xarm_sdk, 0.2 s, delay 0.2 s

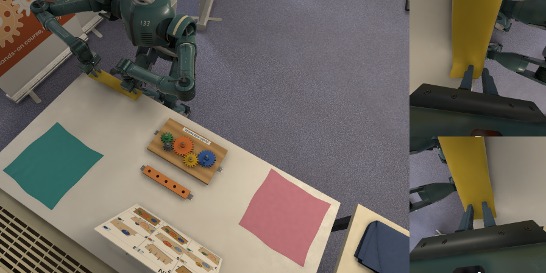R 335 -140 816, -14 0 -99, 99 -1 -14, 20. L 310 97 817, -14 0 -99, -99 -1 14, 21. Base. Camera 857 749 1955, -40 -17 -90, -50 86 6
right.set_servo_cartesian([335.5, -140.1, 816.4, -172.1, 0.1, 89.5])
right.set_gripper_position(155)
left.set_servo_cartesian([310.3, 97.4, 816.7, 171.8, -0.2, -89.4])
left.set_gripper_position(159)
base.move(0.0, 0.0, 0.0)

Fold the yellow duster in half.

right.set_servo_cartesian([336.2, -140.9, 812.4, -171.5, 0.0, 89.6])
left.set_servo_cartesian([311.8, 97.2, 812.7, 171.2, -0.4, -89.5])
left.set_gripper_position(162)
base.move(0.0, -0.1, 0.0)
